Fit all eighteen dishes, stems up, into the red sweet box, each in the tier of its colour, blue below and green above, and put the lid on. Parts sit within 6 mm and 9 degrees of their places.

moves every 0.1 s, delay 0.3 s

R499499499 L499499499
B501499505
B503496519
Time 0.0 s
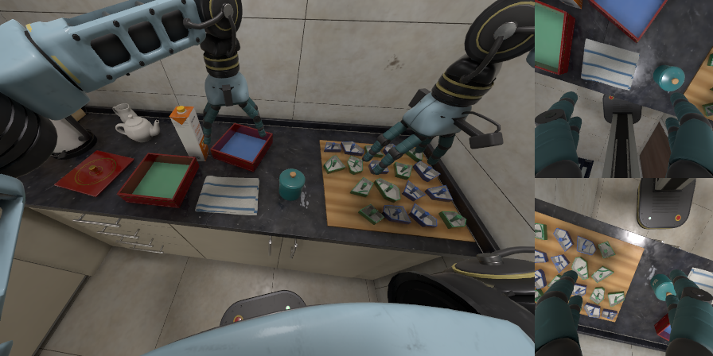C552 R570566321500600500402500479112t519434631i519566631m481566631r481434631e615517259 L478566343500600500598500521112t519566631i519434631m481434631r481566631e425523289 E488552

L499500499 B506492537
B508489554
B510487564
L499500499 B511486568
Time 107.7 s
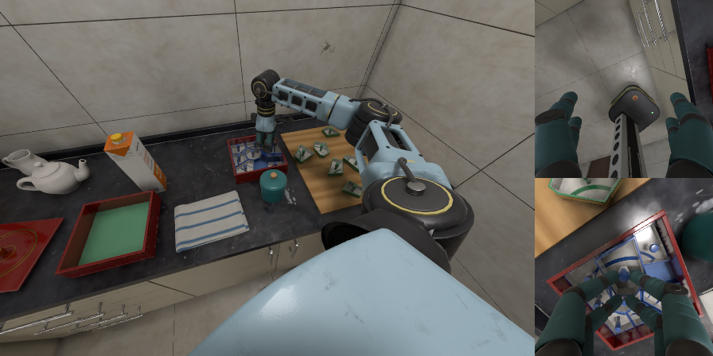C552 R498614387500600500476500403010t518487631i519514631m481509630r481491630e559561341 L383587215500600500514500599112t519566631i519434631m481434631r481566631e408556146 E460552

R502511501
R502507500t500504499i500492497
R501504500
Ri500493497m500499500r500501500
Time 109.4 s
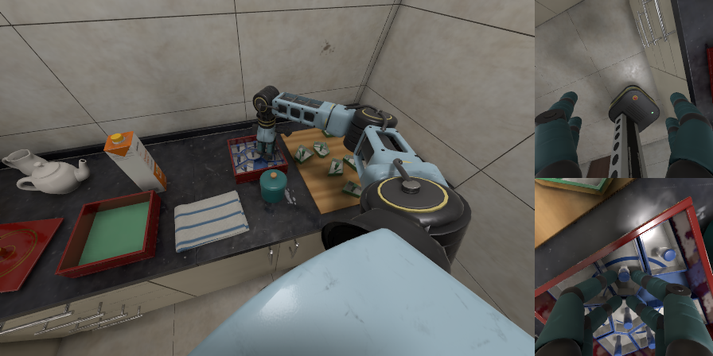C552 R498623387500600500476500403018t518483631i519517631m481511630r481489629e559564341 L383587215500600500514500599112t519566631i519434631m481434631r481566631e408556146 E460552

R502478499m500502501r500498501
R516470497500506500500r500498501
R539472494500516500500m500501500
R563481490500530500500m500501500
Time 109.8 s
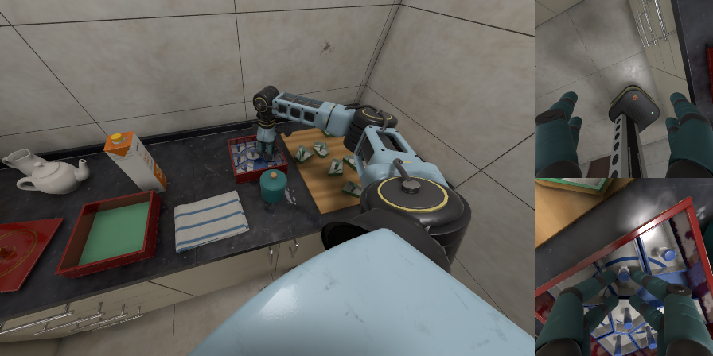C552 R498622387500600500476500403018t518483631i519517631m481515631r481485630e559563341 L383587215500600500514500599112t519566631i519434631m481434631r481566631e408556146 E460552

R578491488500543500500
R586497487500551500500
R588501487500556500500
R589502486499558499500
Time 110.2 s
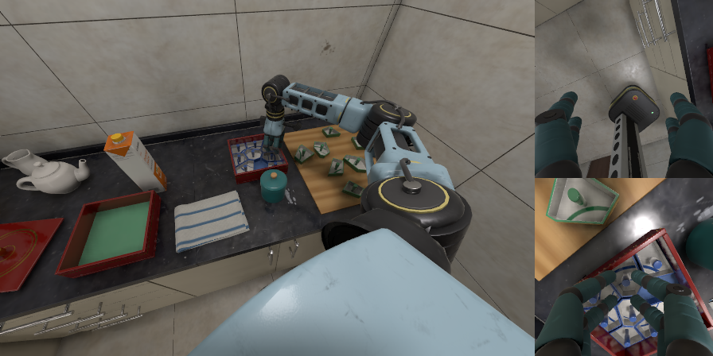C552 R511614385500600501457500410018t518483631i519517631m481517631r481483631e574558336 L383587215500600500514500599112t519566631i519434631m481434631r481566631e409556146 E460552

R590502485499558499500
R590502483499558499500e536466455
R591502482499558500500e531469453
R590502480500558500500
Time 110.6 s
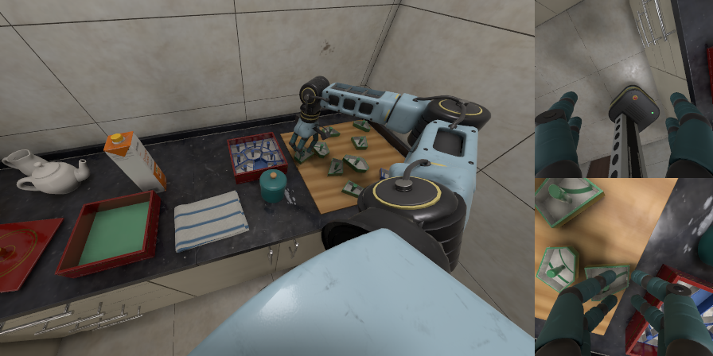C552 R540615381500600501412500453018t518483631i519517631m481517631r481483631e592547322 L383587215500600500514500599112t519566631i519434631m481434631r481566631e408556146 E460552

R590502479500557500500
R589501477500557499500
R589501476499557499500
R588502475499556499500e508487470
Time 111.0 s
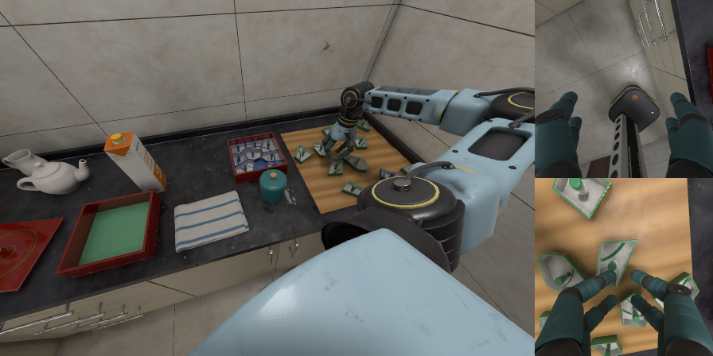C552 R570616375499600500402499518018t518483631i519517631m481517631r481483631e601537307 L383587215500600500514500599112t519566631i519434631m481434631r481566631e408556147 E460552

R586502474500554499500e507492474
R576502476500545499500e505496481
R561501481500531499500e503498487
R541501488500517499500e502501494
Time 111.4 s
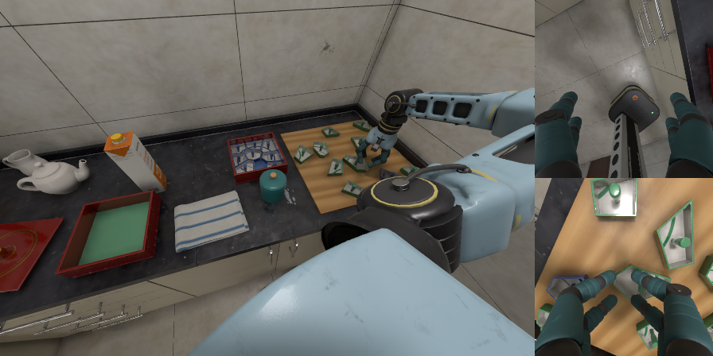C552 R599616368499600500433500574018t518483631i519517631m481517631r481483631e604532296 L383587215500600500514500599112t519566631i519434631m481434631r481566631e408556147 E460552

R522500494
hold
hold
hold
